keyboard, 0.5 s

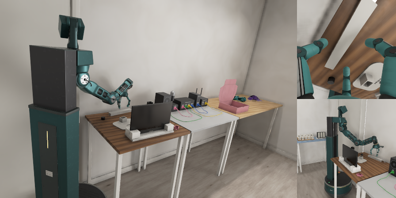R -192 547 1629, 0 100 0, 71 -1 -71, 91, tips 0 -54 152, 46 27 153, -47 27 152. Base. Camera 1408, 3 27 96, 99 -11 0

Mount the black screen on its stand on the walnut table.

> d1 f11 x1 thumb 0 1 0
